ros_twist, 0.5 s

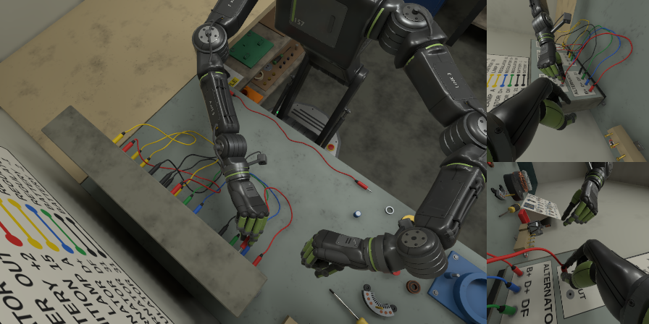R 676 226 204, 75 34 -57, -1 86 51, 1, tips 14 36 124, 16 59 127, 7 45 65, -10 43 58, -22 41 52. L 636 378 239, 63 -1 -78, 2 100 0, 10, tips 15 -29 125, 15 -65 125, 6 -43 74, -10 -40 66, -22 -39 60. Base. Camera 732 302 922, -26 -27 -93, -64 77 -5

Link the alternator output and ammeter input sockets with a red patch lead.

right_twist: {linear: {x: 0.012, y: -0.003, z: 0.000}, angular: {x: -0.01, y: 0.01, z: -0.03}}
right_gripper: {position: 0.000}
right_thumb: {thumb_x: 0.002, thumb_y: 0.006, thumb_z: -0.003}
right_index: {index_x: 0.001, index_y: -0.006, index_z: -0.003}
right_middle: {middle_x: 0.000, middle_y: 0.001, middle_z: -0.003}
right_ring: {ring_x: 0.000, ring_y: 0.000, ring_z: 0.000}
right_little: {little_x: 0.000, little_y: 0.000, little_z: 0.000}
left_twist: {linear: {x: -0.001, y: 0.000, z: 0.000}, angular: {x: 0.00, y: 0.00, z: 0.00}}
left_gripper: {position: 0.010}
left_thumb: {thumb_x: 0.000, thumb_y: 0.000, thumb_z: 0.000}
left_index: {index_x: 0.000, index_y: 0.000, index_z: 0.000}
left_middle: {middle_x: 0.000, middle_y: 0.000, middle_z: 0.000}
left_ring: {ring_x: 0.000, ring_y: 0.000, ring_z: 0.000}
left_little: {little_x: 0.000, little_y: 0.000, little_z: 0.000}
cmd_vel: {linear: {x: 0.000, y: 0.000}, angular: {z: 0.000}}
